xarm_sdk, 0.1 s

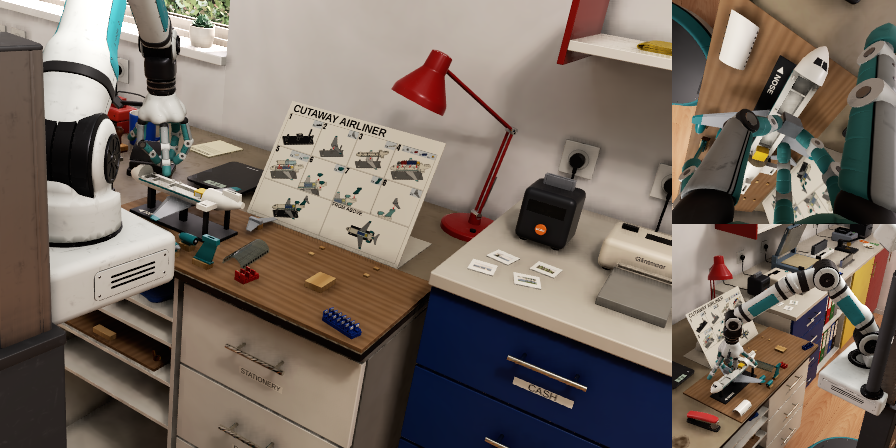R 532 355 157, 10 1 -100, 94 -33 9, 28, tips 0 -17 146, 112 -36 130, 14 19 150, -15 21 147, -112 -37 129. Base. Camera -449 -786 661, 77 51 -39, 60 -79 13
arm.set_servo_cartesian([531.8, 355.1, 156.9, 174.8, -2.2, 70.7])
arm.set_gripper_position(152)
arm.move_thumb(0.0, -17.0, 146.2)
arm.move_index(111.6, -36.1, 130.4)
arm.move_middle(13.8, 19.0, 150.2)
arm.move_ring(-15.4, 20.9, 146.6)
arm.move_little(-112.4, -36.6, 129.2)
base.move(0.0, 0.0, 0.0)

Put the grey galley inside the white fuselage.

arm.set_servo_cartesian([533.6, 387.8, 141.8, 175.0, -1.7, 72.6])
arm.set_gripper_position(72)
arm.move_thumb(0.0, -14.1, 144.8)
arm.move_index(113.3, -36.7, 128.6)
arm.move_middle(11.9, 14.6, 148.6)
arm.move_ring(-15.0, 21.5, 146.7)
arm.move_little(-112.4, -36.7, 129.1)
base.move(0.0, -0.1, 0.0)
